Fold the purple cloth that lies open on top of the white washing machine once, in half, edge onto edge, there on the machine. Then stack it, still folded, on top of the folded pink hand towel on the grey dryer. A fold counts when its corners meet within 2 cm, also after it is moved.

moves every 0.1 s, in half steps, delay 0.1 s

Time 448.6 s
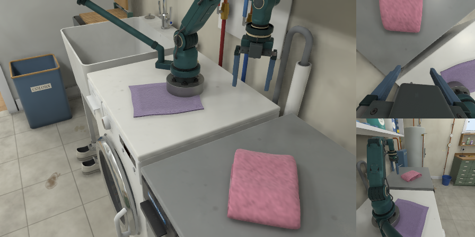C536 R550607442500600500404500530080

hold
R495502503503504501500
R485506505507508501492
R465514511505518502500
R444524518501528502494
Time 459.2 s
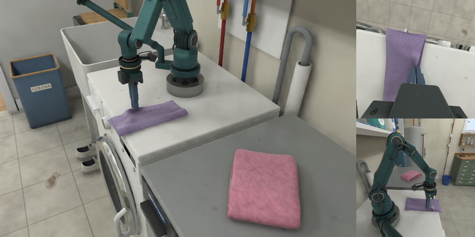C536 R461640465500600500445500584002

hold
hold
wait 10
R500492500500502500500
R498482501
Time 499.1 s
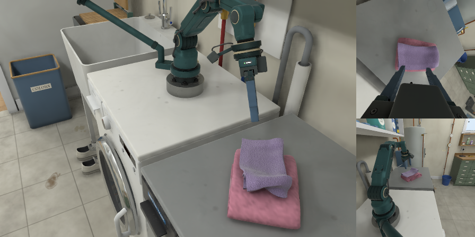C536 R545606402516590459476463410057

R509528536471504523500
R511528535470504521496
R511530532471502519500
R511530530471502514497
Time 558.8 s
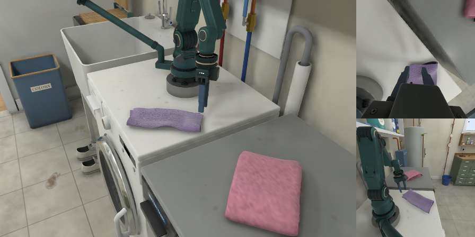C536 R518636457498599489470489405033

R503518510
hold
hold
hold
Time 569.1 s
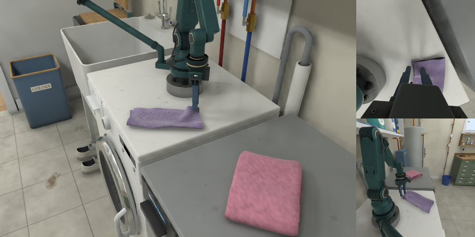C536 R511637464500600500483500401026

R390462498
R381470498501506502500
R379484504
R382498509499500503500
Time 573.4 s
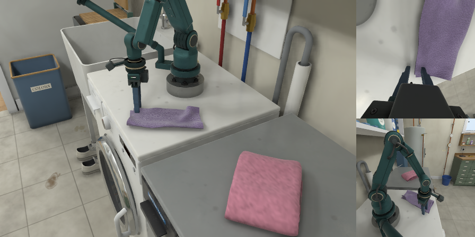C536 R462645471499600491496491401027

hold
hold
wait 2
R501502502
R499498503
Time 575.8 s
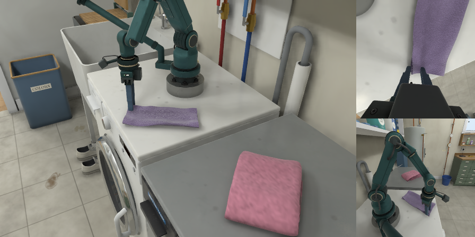C536 R457643470499600491496491401026

R505472497500504500500
R515462495501514497503
R530458488500530496507
R548462479499548494500
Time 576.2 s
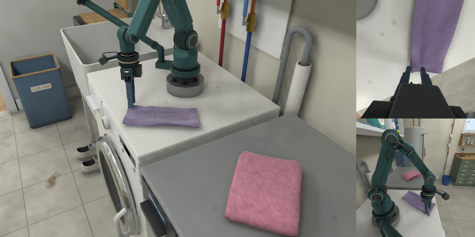C536 R458638470499600491491491401033

R563468474496562493505
R573474471496572491500
R577478471496576488505
R579480470496578488500
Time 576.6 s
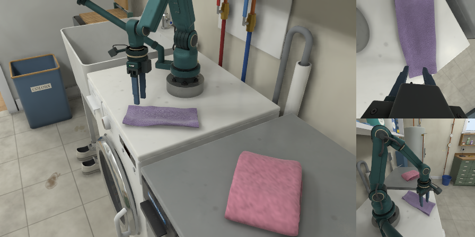C536 R467633466499599490462490408038

R579484470496580488505
R580490472496580488500
R581498474496580488505
R582508477496578488500
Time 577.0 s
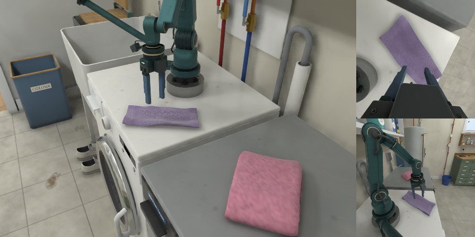C536 R481630461500599488424492435048

R583514479496578488505
R584518481496576488500
R581522483497570490500
R573528484498556492500
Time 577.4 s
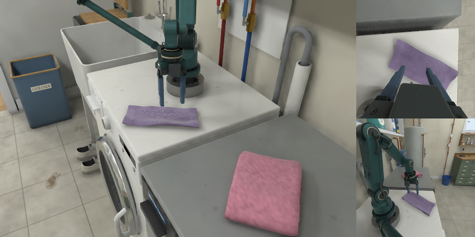C536 R495632457500599486403496476058

R557530490499540494500
R539530494
R523522497498510496503
hold
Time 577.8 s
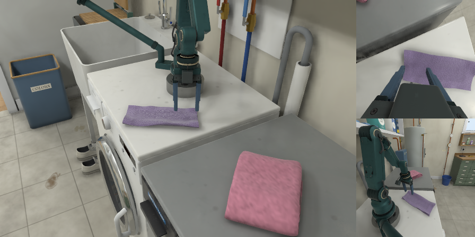C536 R505636455499599486400499503058

hold
hold
hold
hold
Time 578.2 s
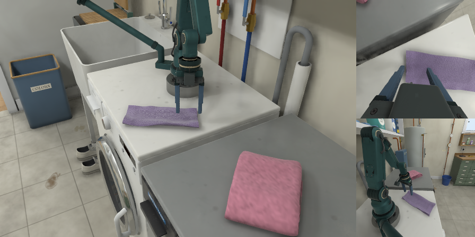C536 R506638455500599485400500504061

hold
R500502500
R497506499
R494510501
R494512501
R494514501
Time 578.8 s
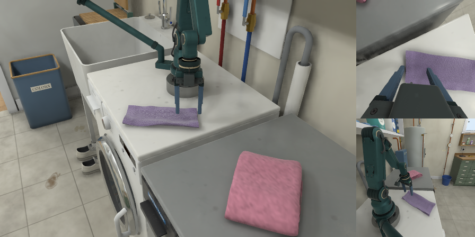C536 R506639455500599485400500504061

R493514499
R491512500
R492512502
R494512501
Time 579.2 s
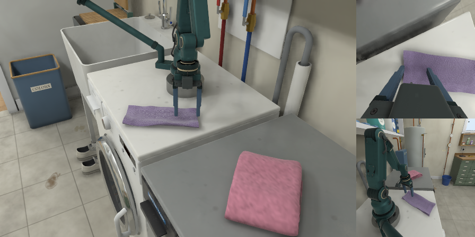C536 R505641455500599485400500504061

R496514500
R497514499
R500514500
R500514500500500500497
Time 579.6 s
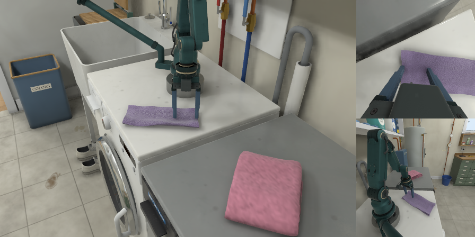C536 R504643455500599485400500504061

R500514500500500500509
R500516500
R500518500
R500498500
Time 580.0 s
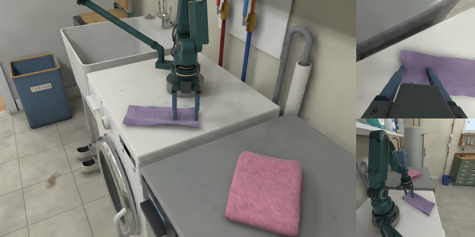C536 R504645455500599485400500504059

R500498500
hold
hold
hold
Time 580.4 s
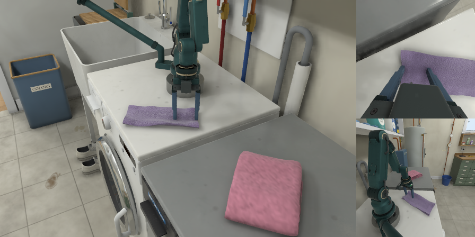C536 R504644455500599485400500504059

hold
R500504500
R500504500500500500490
R500504500500500500490
R500504500500500500490
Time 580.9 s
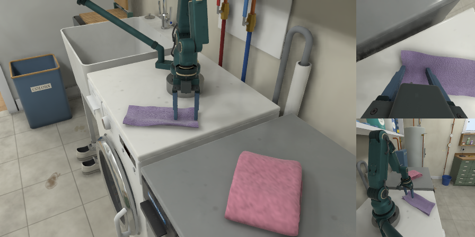C536 R504645455500599485400500504050

R500504500500500500490
R500504500500500500490
R501504502500500500490
R501504502500500500490
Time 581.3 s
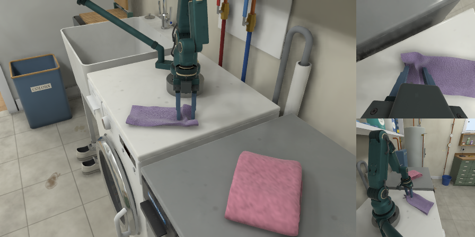C536 R504645455500599485400500504031

R501504502502500499490
R498504501502500499490
R498504501502500499490
R500504500500500500491
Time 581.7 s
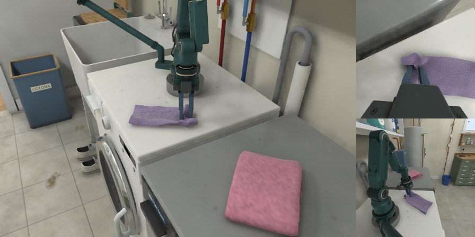C536 R504645455500599485400500504015

R500504500500500500493
R500504500500500500494
R500504500500500500495
R500504500500500500495
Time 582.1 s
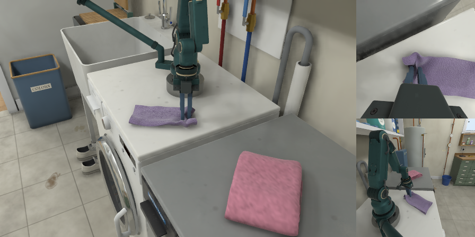C536 R504645455500599485400500504009

hold
hold
R498494501
R497480499
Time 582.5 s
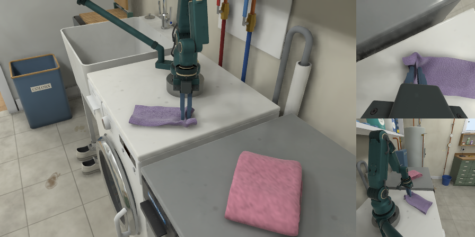C536 R504645455500599485400500503008

R496460497
R496440496
R494420492498500501500
R495406489494500501500
